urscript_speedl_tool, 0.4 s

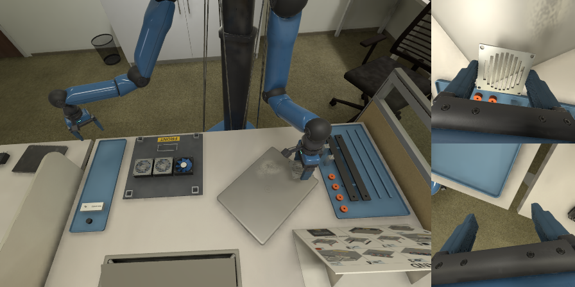R -652 777 619, 1 100 0, -81 1 -58, 90. L 295 757 387, 3 100 -7, -3 7 100, 79. Base. Camera 1598, -5 83 56, 100 6 0

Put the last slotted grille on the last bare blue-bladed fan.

speedl(in_tool([0.000, 0.000, 0.000, 0.00, 0.00, 0.00]), a=5) # right
rq_move(12) # right
speedl(in_tool([0.229, 0.034, -0.008, 0.02, 0.05, -0.01]), a=5) # left
rq_move(68) # left
set_base([0.000, 0.000, 0.000])
